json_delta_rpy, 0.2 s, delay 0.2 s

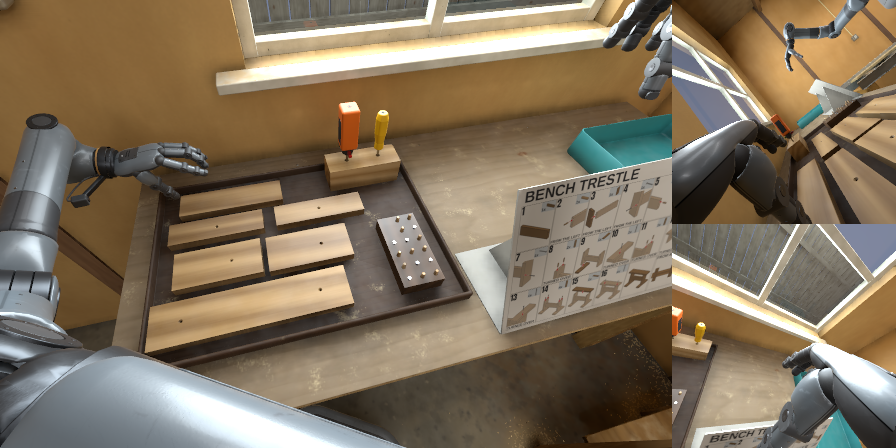R 566 -209 1291, 0 0 -100, 100 0 0, 96, tips 17 -13 122, 29 106 123, 6 107 125, -18 107 121. L 497 487 958, 31 -54 -78, -38 68 -62, 94, tips 17 9 123, 29 -101 125, 6 -103 125, -18 -102 121. Base. Camera 118 21 1462, 57 17 -80, 29 -96 0

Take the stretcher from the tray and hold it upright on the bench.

{"left": {"position": {"x": 1.0, "y": 4.3, "z": -3.7}}}
